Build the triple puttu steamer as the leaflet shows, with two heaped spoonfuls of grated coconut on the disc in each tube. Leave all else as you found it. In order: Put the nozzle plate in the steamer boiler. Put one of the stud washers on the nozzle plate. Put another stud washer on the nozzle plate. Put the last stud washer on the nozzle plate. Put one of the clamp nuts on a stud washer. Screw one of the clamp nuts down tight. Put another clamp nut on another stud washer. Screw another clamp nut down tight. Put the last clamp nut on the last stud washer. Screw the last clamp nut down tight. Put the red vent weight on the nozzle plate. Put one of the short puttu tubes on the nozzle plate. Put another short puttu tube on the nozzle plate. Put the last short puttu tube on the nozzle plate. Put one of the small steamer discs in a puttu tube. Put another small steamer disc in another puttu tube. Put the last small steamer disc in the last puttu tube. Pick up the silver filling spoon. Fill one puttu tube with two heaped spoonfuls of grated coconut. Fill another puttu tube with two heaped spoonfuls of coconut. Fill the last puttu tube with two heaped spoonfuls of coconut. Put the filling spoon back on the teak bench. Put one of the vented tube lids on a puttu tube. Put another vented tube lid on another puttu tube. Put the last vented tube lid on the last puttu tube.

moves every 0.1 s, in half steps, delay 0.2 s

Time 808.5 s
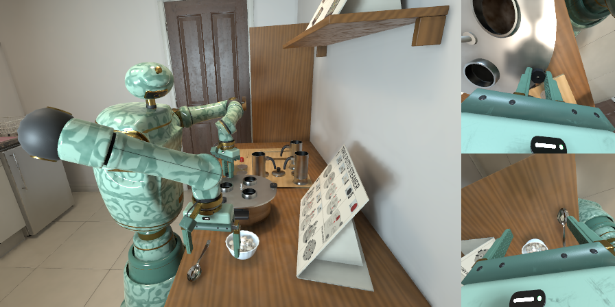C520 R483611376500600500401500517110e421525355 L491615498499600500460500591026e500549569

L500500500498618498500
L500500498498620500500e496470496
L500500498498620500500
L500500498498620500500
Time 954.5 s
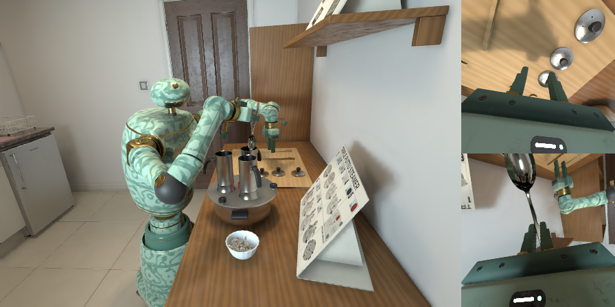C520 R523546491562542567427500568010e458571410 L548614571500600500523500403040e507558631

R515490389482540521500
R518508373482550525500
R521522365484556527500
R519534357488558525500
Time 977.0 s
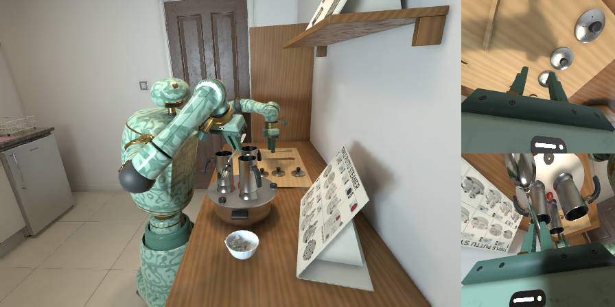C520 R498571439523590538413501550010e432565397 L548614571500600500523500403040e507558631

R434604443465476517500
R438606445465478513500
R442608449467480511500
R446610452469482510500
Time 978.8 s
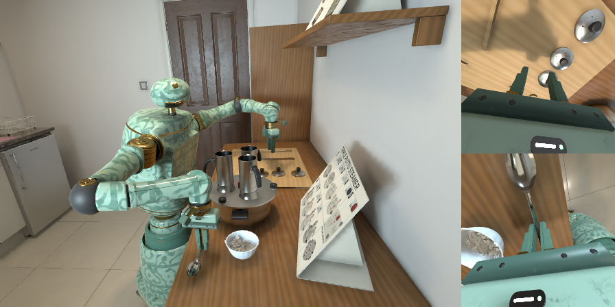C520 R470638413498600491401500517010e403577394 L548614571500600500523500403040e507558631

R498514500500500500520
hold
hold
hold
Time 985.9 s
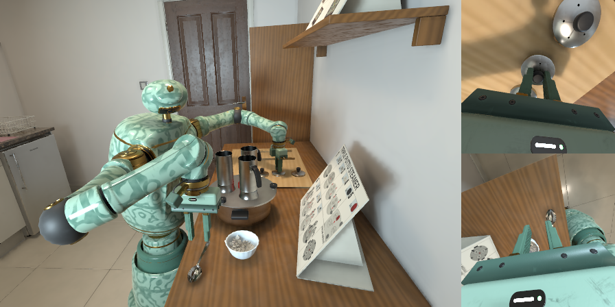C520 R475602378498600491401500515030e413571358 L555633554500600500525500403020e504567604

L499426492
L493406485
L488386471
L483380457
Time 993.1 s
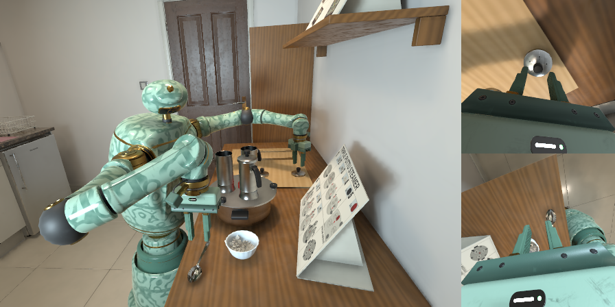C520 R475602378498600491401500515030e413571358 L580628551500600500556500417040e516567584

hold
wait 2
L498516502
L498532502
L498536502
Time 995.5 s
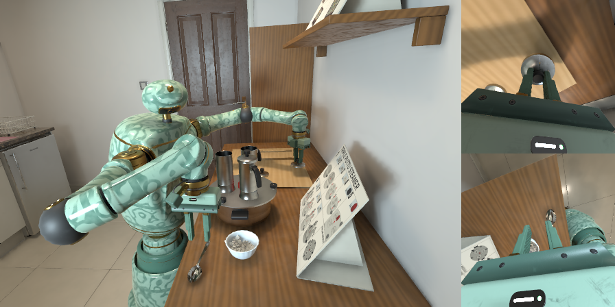C520 R475602378498600491401500515030e413571358 L578617549501600499556499417020e515561585

L442384451
L431396440502500502500
L421408432
L414420425
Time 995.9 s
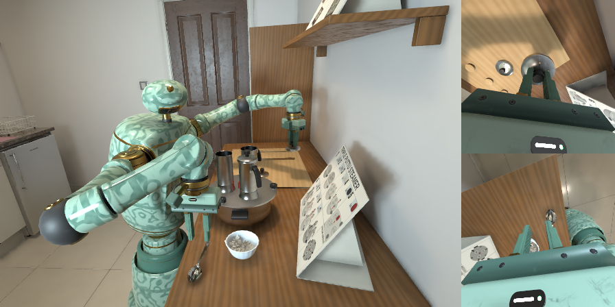C520 R475602378498600491401500515030e413571358 L565590537501600500556500417020e511548585

L406428420
L404438418
L400446416
L399456414e503478460
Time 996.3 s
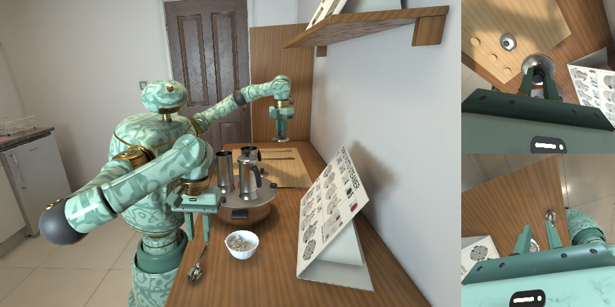C520 R475602378498600491401500515030e413571358 L546576520501600500556500417020e509539581

L397462412
L397468410
L395474409
L393480409
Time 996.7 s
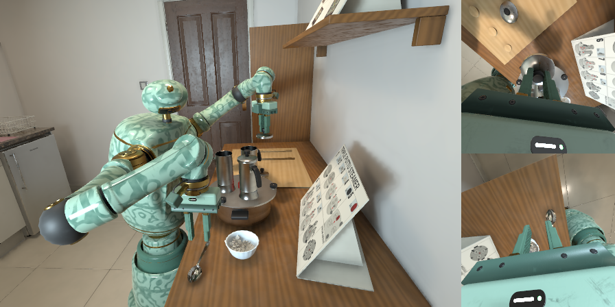C520 R475602378498600491401500515030e413571358 L524568502501600500556500417020e509533571

L393484407
L395490409
L402496416
L425500436
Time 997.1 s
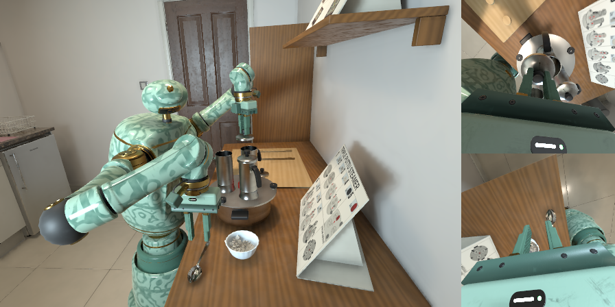C520 R475602378498600491401500515030e413571358 L503565483501600501556500417020e509529554

L449504458
L472504478
L487502489
L494500496
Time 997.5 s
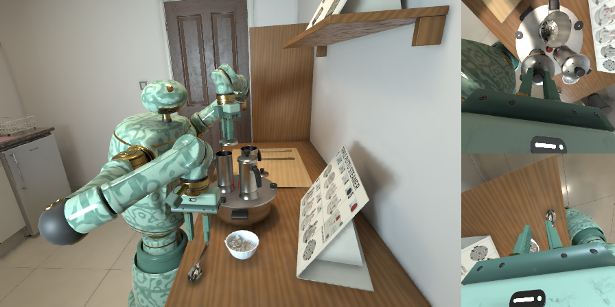C520 R475602378498600491401500515030e413571358 L493565475500600500556500417020e508529543

hold
hold
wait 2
L491512493
L481526484e512522479
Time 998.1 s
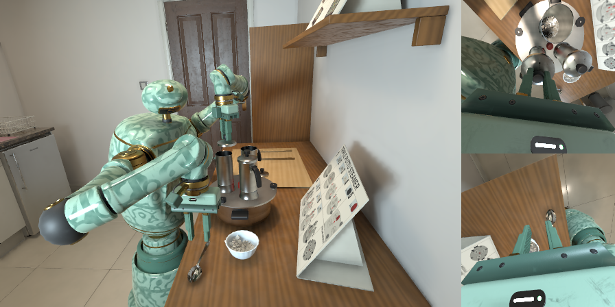C520 R475602378498600491401500515030e413571358 L493565474500600500556500417020e508529542

L481534484
L487532489
L492530497
L496524500
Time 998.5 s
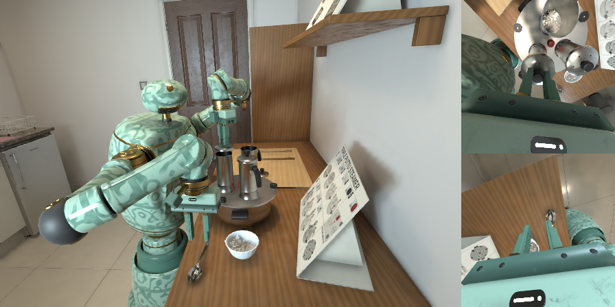C520 R475602378498600491401500515030e412571358 L490571471500600500556500417020e510533538

L498514500
hold
hold
L500498502
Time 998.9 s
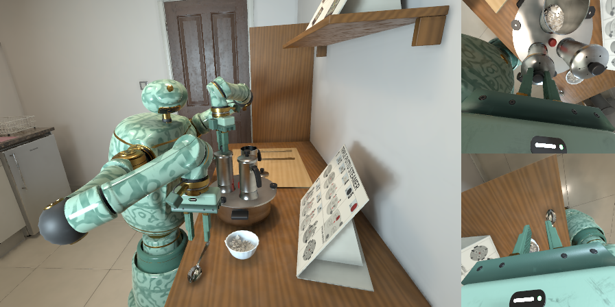C520 R475602378498600491401500515030e412571358 L489575471500600500556500417020e511535538

L500500502500500500514
hold
hold
hold
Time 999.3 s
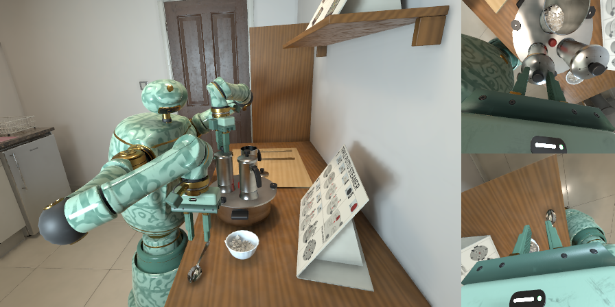C520 R475602378498600491401500515030e412571358 L489576471500600500556500417034e511535538

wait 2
L500474500
L502450504
L512440525
L526448552500500500506
L542474582
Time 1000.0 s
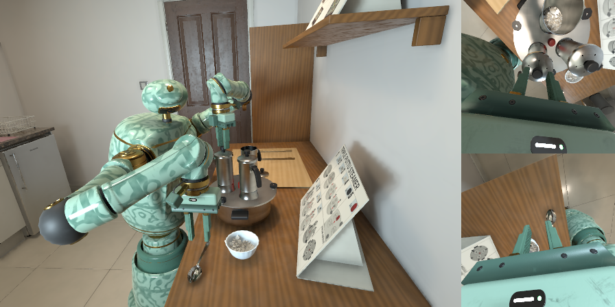C520 R475602378498600491401500515030e412571358 L490569472500600500556500417034e509530541

L552504602
L556528609
L556540607
L556550605
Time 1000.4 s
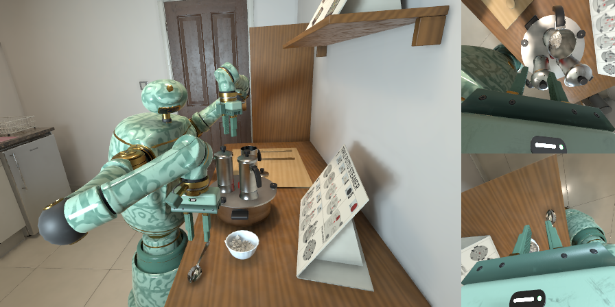C520 R475602378498600491401500515030e412571358 L499565490500600499556499417040e510532561

L552556602
L550564600
L550568598
L551572594
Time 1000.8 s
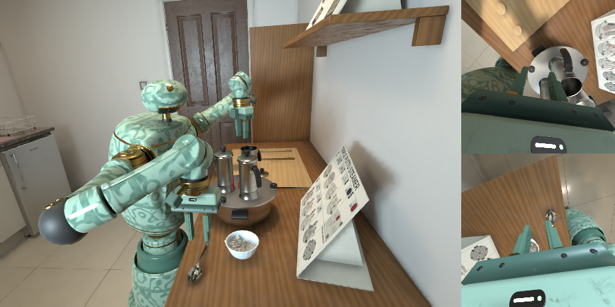C520 R475602378499600491401500515030e412571358 L511576512500600499556500417040e509541584

L549576592
L547580588
L545586586
L542590580
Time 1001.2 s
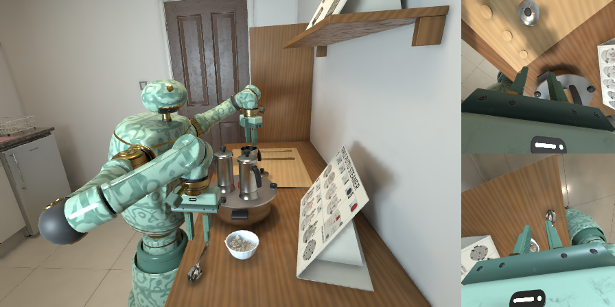C520 R475602378499600491401500515030e412571358 L521592532499600499556500417040e502553602

L538594573
L531600561
L524600548500500498500
L516578531
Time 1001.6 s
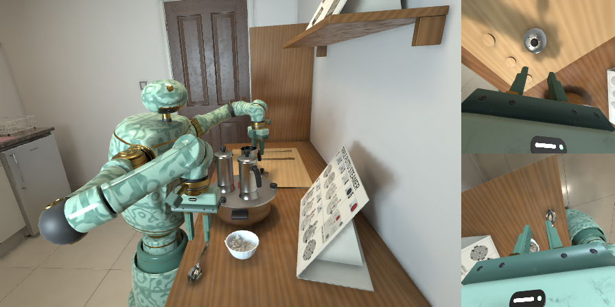C520 R475602378499600491401500515030e412571358 L530612548499600500556500417040e495564612

L509550517
L504526506
L502514502
hold
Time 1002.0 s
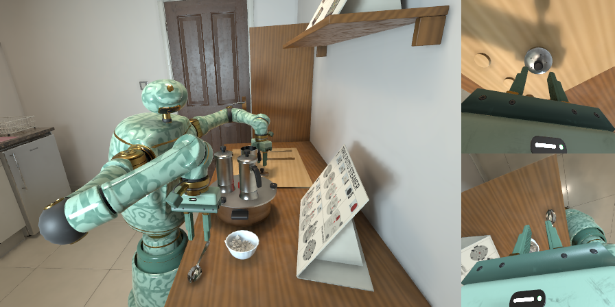C520 R475602378498600491401500515030e412571358 L533627554500600500556500417040e493569614

hold
hold
hold
hold
L500516502
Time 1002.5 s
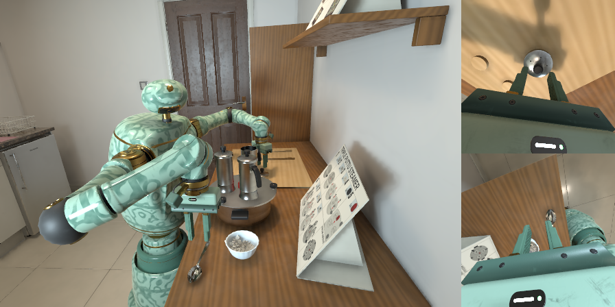C520 R475602378498600491401500515030e412571358 L533628554500600500556500417040e493569614

L502532502
L500534502
L500528500
L500518500
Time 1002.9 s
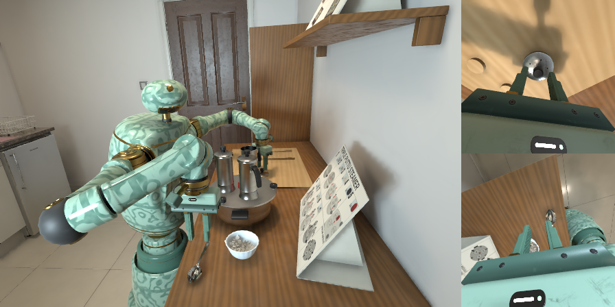C520 R475602378498600491401500515030e412571358 L533633554500600500556500417040e494571614

L500508500
hold
L498500500
L498500500500500500460
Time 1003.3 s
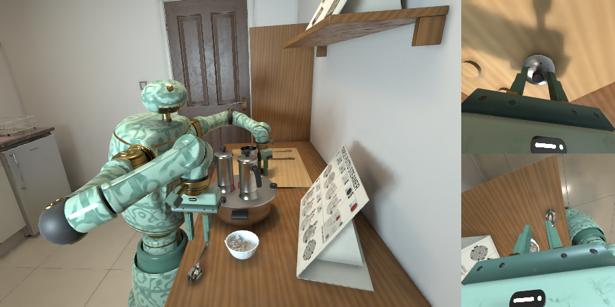C520 R475602378498600491401500515030e412571358 L534636554500600500556500417040e494572614

hold
hold
hold
hold
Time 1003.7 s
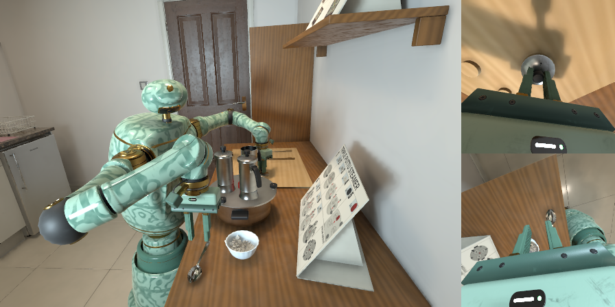C520 R475602378498600491401500515030e412571358 L533636554500600500556500417020e494572614

hold
L500484500
L500464500
L498438498
L497416492
L497394484
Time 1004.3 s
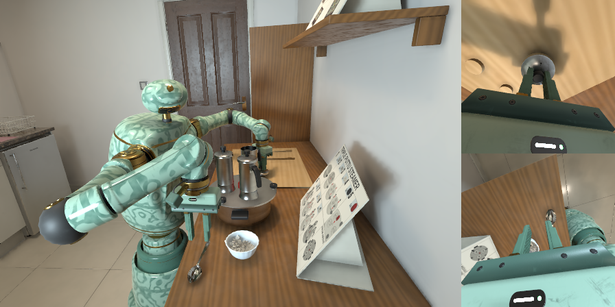C520 R475602378498600491401500515030e412571358 L533626554500600500556500417020e494570614

L496382476
L493382463
L488386449
L485394437
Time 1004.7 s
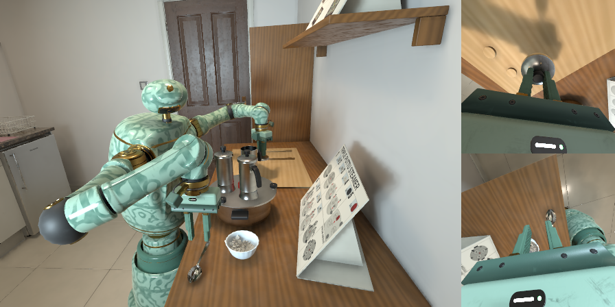C520 R475602378498600491401500515030e412571358 L533605549500600500556500417020e496561610

L482400426
L479410416
L475422408
L474432400
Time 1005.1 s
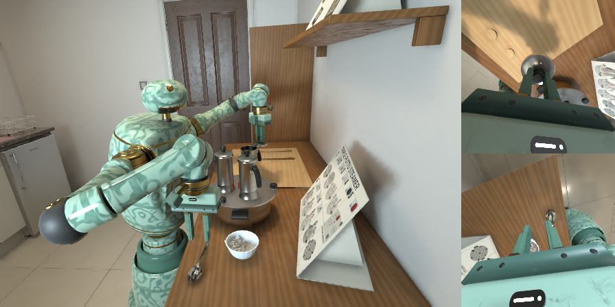C520 R475602378498600491401500515030e412571358 L528581531500600500556500417020e504548598

L472440393
L473450389
L471458385
L471468387
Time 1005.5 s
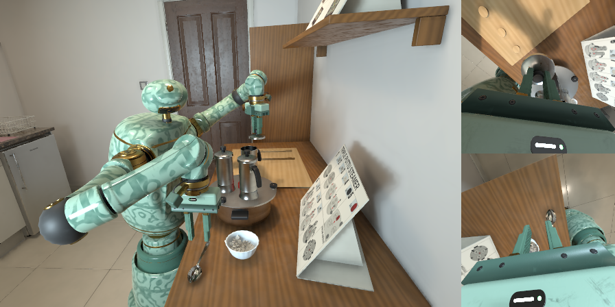C520 R475602378498600491401500515030e412571358 L524570511500600500556500417020e510538578

L472476393
L479488416
L485498443
L492502473
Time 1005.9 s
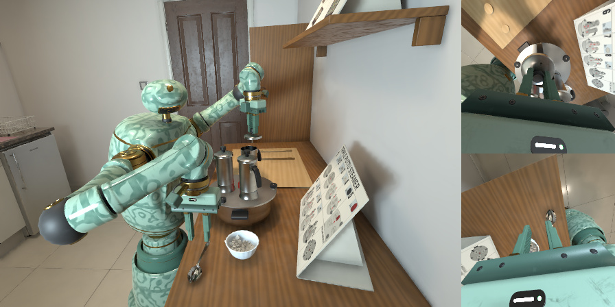C520 R475602378498600491401500515030e412571358 L518565487500600500556500417020e511532557

hold
hold
hold
L500500500
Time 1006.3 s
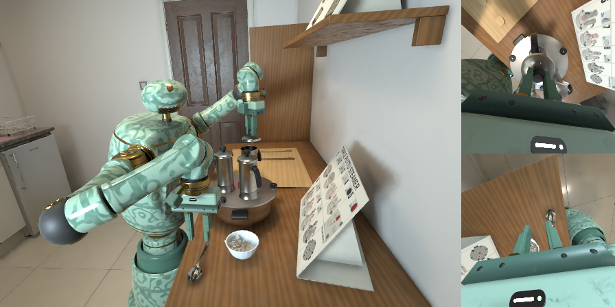C520 R475602378498600491401500515030e412571358 L517565485500600500556500417020e511532554

hold
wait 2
L491512493
L483528487
L483534487
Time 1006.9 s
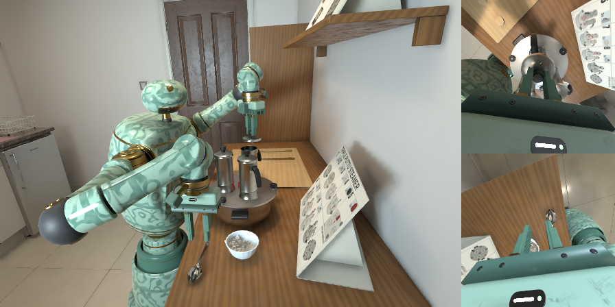C520 R475602378498600491401500515030e412571358 L517566485500600500556500417020e512533553

L489530491
L494528496
L498524500
L498514502
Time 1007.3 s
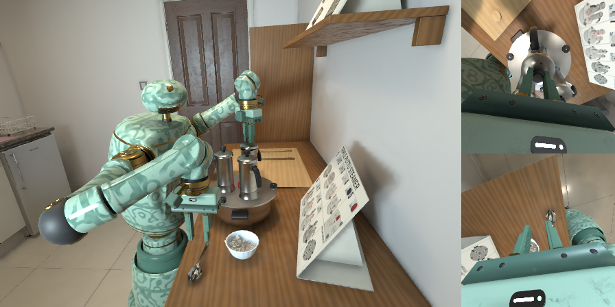C520 R475602378498600491401500515030e412571358 L514574482500600500556500417021e514537552

hold
L500506500
hold
L500506500498500500514
hold
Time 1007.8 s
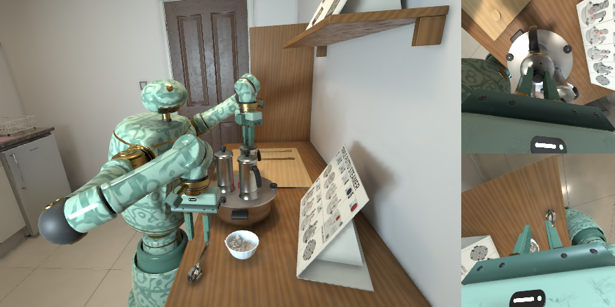C520 R475602378498600491401500515030e412571358 L514574482500600500556501417021e514538552

hold
hold
hold
hold
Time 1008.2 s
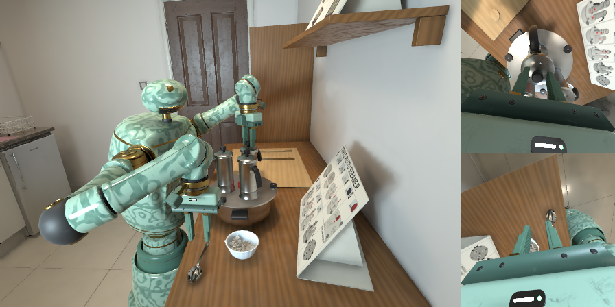C520 R475602378498600491401500515030e412571358 L514575482500600500556500417035e515539552

hold
L500470500500500500503
L500444506500500500510
L501434532
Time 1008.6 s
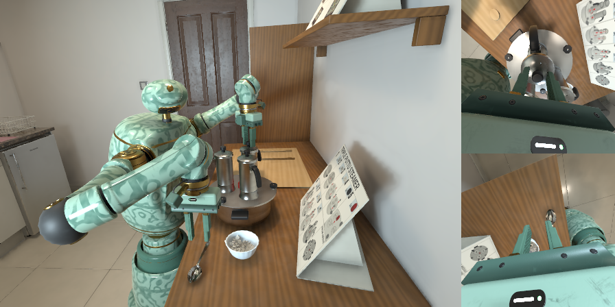C520 R475602378498600491401500515030e412571358 L514571483500600500556500417044e514537552

L505442565502500498506
L508458595
L509476611500500500506
L509484619
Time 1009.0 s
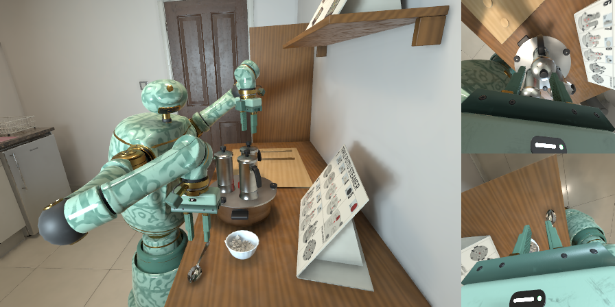C520 R475602378498600491401500515030e412571358 L516561498500600500556500417057e509530562

L509484615502500500504
L506486597
L505492569
L501496536
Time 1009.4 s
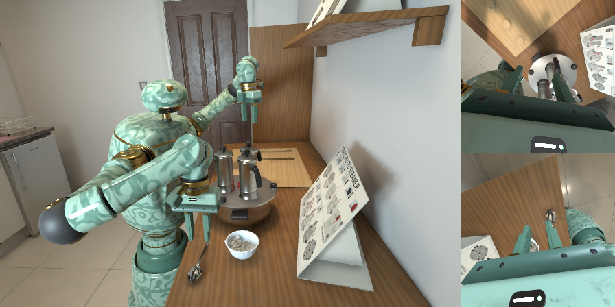C520 R475602378499600491401500515030e412571358 L517558520500600499556499417061e503530583

hold
hold
L500500500
hold
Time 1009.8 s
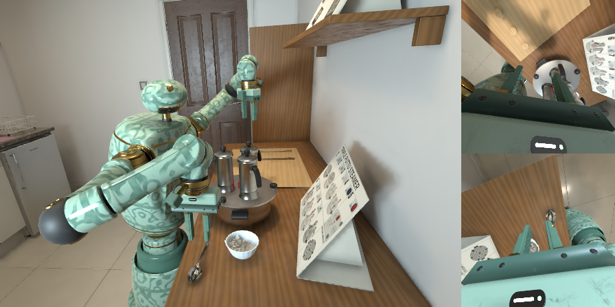C520 R475602378498600491401500515030e412571358 L517558522500600500556500417061e501530587

hold
hold
hold
hold
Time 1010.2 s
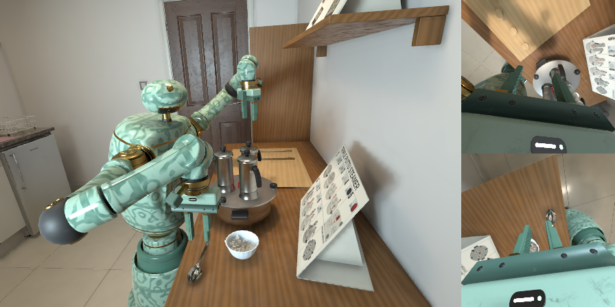C520 R475602378498600491401500515030e412571358 L518558522500600500556500417061e501530587

hold
hold
hold
hold
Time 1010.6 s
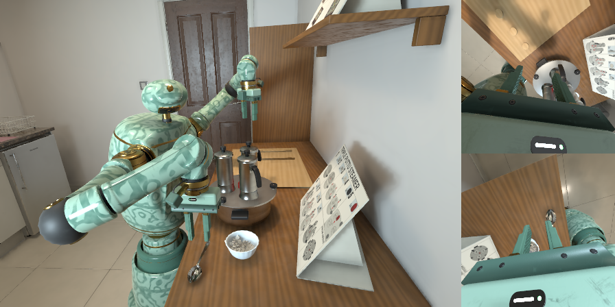C520 R475602378498600491401500515030e412571358 L518558522500600500556500417061e501530587

done
